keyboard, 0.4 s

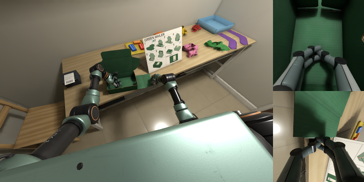R 156 658 533, -23 76 60, -46 -63 63, 0, tips 0 -2 142, 12 3 145, -12 3 145. L -153 653 473, 48 87 12, 21 2 -98, 0, tips 0 3 143, 12 0 145, -12 3 139. Base. Camera 671, 0 85 53, 100 0 0

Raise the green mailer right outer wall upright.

R> a1 r3 k2 j8 thumb 0 -4 2 index 0 3 1 middle 0 3 1
